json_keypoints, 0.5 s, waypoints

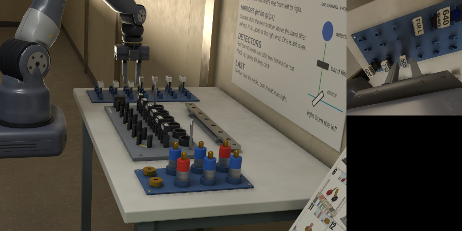R 416 250 70, 1 0 -100, 100 1 1, 31. Base. Camera 37 -1519 505, 28 91 -29, 96 -27 6
{"arm": {"points": [415.4, 249.9, 189.7, 390.6, 249.9, 69.5, 441.5, 250.3, 69.8]}, "base": [0.0, 0.0, 0.000]}

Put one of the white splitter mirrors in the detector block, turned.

{"arm": {"points": [415.2, 250.1, 176.7, 391.0, 250.0, 56.4, 441.9, 250.4, 56.9]}}
